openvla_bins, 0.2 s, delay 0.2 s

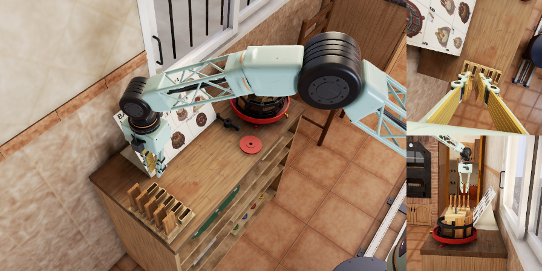R -162 111 1177, 2 62 79, 87 38 -32, 23. Camera 2051, -1 -62 -78

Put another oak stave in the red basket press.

116 144 124 128 134 135 33
